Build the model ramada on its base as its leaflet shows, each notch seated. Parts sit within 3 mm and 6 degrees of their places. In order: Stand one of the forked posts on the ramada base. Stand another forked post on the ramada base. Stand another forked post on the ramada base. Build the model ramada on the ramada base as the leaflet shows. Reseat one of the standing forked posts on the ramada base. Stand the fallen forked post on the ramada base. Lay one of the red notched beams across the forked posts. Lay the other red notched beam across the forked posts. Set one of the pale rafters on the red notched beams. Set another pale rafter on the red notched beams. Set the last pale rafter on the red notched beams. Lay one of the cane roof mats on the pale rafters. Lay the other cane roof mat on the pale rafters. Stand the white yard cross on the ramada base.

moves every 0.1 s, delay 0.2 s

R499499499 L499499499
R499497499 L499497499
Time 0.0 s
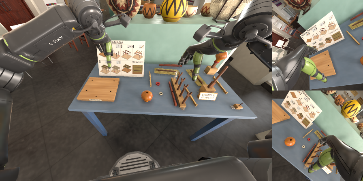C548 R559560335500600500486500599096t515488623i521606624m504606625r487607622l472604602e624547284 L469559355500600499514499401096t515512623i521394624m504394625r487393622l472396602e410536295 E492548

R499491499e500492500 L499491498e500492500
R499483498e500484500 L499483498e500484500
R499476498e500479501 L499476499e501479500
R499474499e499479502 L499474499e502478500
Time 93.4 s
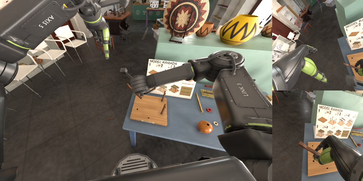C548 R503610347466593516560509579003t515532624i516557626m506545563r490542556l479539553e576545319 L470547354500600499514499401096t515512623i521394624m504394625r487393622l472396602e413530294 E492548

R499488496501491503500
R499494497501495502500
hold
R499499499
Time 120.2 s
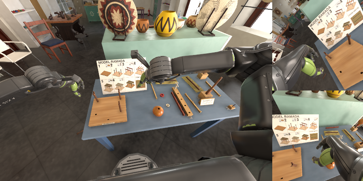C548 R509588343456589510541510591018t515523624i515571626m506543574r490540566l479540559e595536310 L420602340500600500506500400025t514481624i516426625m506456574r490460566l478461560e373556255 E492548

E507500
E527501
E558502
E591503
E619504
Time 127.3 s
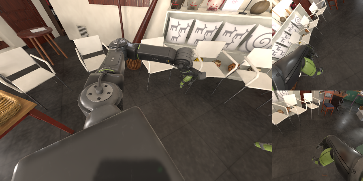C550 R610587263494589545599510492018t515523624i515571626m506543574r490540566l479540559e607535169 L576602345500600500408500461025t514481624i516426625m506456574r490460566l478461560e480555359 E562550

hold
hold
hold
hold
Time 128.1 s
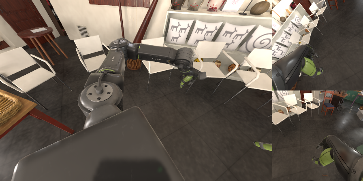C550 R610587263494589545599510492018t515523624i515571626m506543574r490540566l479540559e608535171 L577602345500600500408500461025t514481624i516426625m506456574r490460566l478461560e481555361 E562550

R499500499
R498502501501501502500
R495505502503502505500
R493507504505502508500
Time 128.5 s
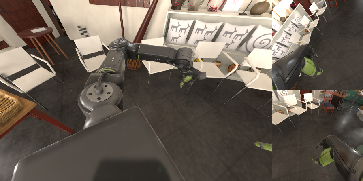C550 R610587263494589545599510492018t515523624i515571626m506543574r490540566l479540559e609535171 L577602346500600500408500461025t514481624i516426625m506456574r490460566l478461560e481555361 E562550

R491510506506503511500
R488512508507505515500
R485514510508507518500
R483516511510509521500
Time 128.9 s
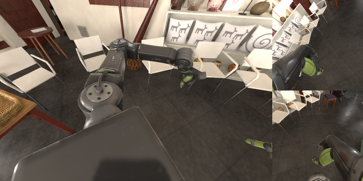C550 R607591266484584552596525489018t515523624i515571626m506543574r490540566l479540559e609538171 L577602346500600500408500461025t514481624i516426625m506456574r490460566l478461560e481555361 E562550

R482517512511511524500
R481516512511513527500
R480515513511515530500
R480515514511517533500
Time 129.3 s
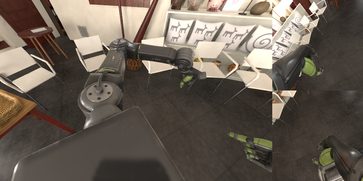C550 R599598273467566567580558482018t515523624i515571626m506543574r490540566l479540559e610547172 L577602346500600500408500461025t514481624i516426626m506456574r490460566l478461560e481555361 E562550

R482514514511519536500
R484513513510522539500e495537495
R487512512509524541500e492541494
R491512511508526543500
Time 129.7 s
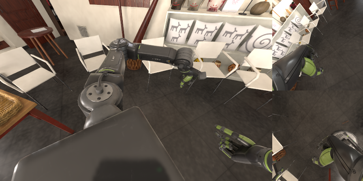C550 R590604280462534586533592478018t515523624i515571626m506543574r490540566l479540559e610559171 L577602346500600500408500461025t514481624i516426625m506456574r490460566l478461560e481555361 E562550

R496513509507528545500
R502515507505530547500
R507518504504531548500e482537488
R512521500503532549500e478539487
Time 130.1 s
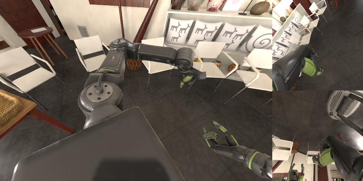C550 R588608285484508598470595488018t515523624i515571626m506543574r490540566l479540559e606576168 L577602346500600500408500461025t514481624i516426625m506456574r490460566l478461560e481555361 E562550

R516526494502532550500e476535485
R520532489502533551500e474532484
R522538484502535550500e472530483
R522544477501535549500e471527482
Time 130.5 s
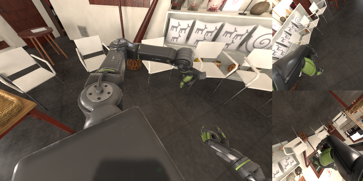C550 R597620285534512593412539527018t515523624i515571626m506543574r490540566l479540559e597592162 L577602346500600500408500461025t514481624i516426625m506456574r490460566l478461560e481556361 E562550

R521548470501536548500e469524481
R519553464502537547500e468521481
R515556458502537544500e468517481
R512559451501537541500e468514481
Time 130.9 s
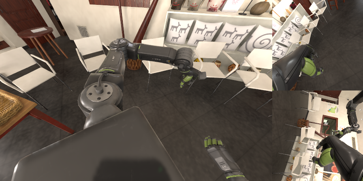C550 R608642273558547567436476572018t515523624i515571626m506543574r490540566l479540559e585603154 L577602346500600500408500461025t514481624i516426625m506456574r490460566l478461560e481556361 E562550

R507559445501537538500
R501558441501537535500
R496555439500537532500e471504483
R491552437499536528500e475500484
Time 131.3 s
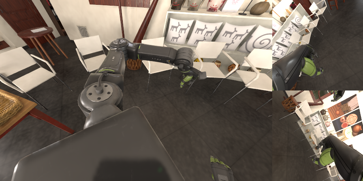C550 R612669249547580537508455589018t515523624i515571626m506543574r490540566l479540559e570610146 L577602346500600500408500461025t514481624i516426626m506456574r490460566l478461560e482555361 E562550

R488547436499534524500e476499484
R483543436498533521500e476499485
R481537438497531517500e479498487
R480531442497528514500e481497488
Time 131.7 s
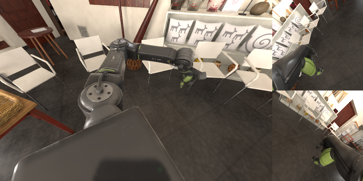C550 R608690224527594519562468571018t515523624i515571626m506543574r490540566l479540559e558611138 L577602346500600500408500461025t514481624i516426625m506456574r490460566l478461560e482556361 E562550

R480526446497525512500e483496490
R480521452497522510500e485496491
R481516458496519508500e487496493
R484512466496515506500e490497494
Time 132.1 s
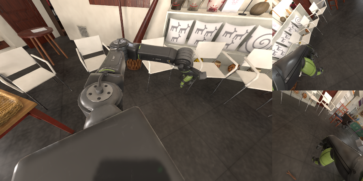C550 R599704197510599507592488537018t515523624i515571626m506543574r490540566l479540559e549609133 L577602346500600500408500461025t514481624i516426625m506456574r490460566l478461560e482556361 E562550

R487508473497512504500e493497495
R490506480498509503500
R495503488499505502500
R498501495
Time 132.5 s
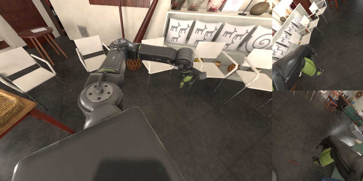C550 R591711180501600501599499512018t515523624i515571626m506543574r490540566l479540559e544608130 L577602346500600500408500461025t514481624i516426625m506456574r490460566l478461560e482556361 E562550

hold
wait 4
R500499501
hold
hold
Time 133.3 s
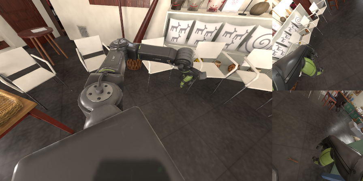C550 R590711178500600500600500509018t515523624i515571626m506543574r490540566l479540559e544607129 L577602346500600500408500461025t514481624i516426625m506456574r490460566l478461560e482556361 E562550

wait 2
R500501500 L500502499
R500505500e500506500 L500505499e500506500
R500509500e500510500 L499508500e500510500
R499511499e500513499 L499511500e500513500
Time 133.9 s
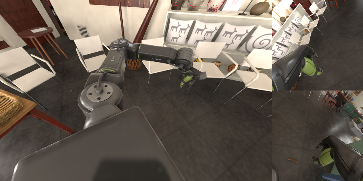C550 R590712178500600500600500509018t515523624i515571626m506543574r490540566l479540559e544608129 L577602346500600500408500461025t514481624i516426625m506456574r490460566l478461560e482556361 E562550

R499513499e500515499 L499513500e500515500
R500517500e500518500 L499517499e500518500
R500520500e500520501 L500520500e500520500
R500523500e499522502 L500523500e500521500
